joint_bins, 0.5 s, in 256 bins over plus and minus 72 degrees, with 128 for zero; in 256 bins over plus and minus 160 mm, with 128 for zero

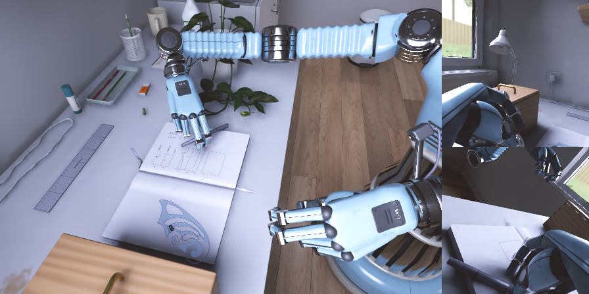R joints 67 64 -16 38 102 -102 -90, 610 -391 770, -1 -5 -100, 20 98 -5, 42, tips 16 60 127, 25 118 127, 6 118 127, -9 63 71, -20 61 63. L joints 51 18 -9 128 21 -83 61, 615 -18 905, 15 -69 -71, -98 -2 -19, 34, tips 16 -64 127, 26 -114 127, 7 -114 127, -9 -63 72, -20 -61 63. Torso joints 188. Camera 821 144 1317, -32 -61 -73, -87 50 -4

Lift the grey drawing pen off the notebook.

126 129 129 130 129 129 129 68 128 133 127 128 123 128 128 123 128 128 128 128 128 128 128 128 128 128 128 128 128 128 78 128 128 128 128 128 128 128 128 128 128 128 128 128 128 128 128
